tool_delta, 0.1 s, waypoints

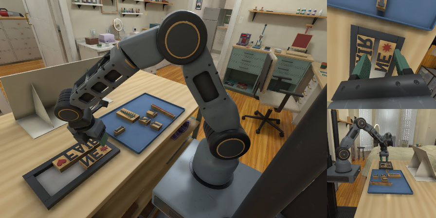R -217 427 417, 10 95 28, 98 -4 -19, 58. Base. Camera 1351, 4 55 83, 100 -8 0

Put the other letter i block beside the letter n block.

R518502500506495483500 B500500500
